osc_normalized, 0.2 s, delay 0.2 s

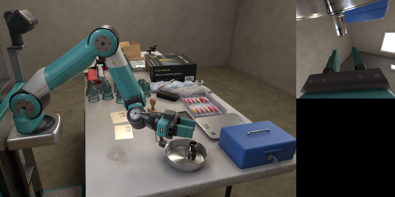R 752 -340 134, 83 -55 -4, 55 83 0, 35. Camera 455 -920 538, 23 88 -42, 97 -25 0

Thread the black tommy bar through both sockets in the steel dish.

[-0.080, 0.055, 0.082, 0.062, 0.097, 0.009, 0.25]
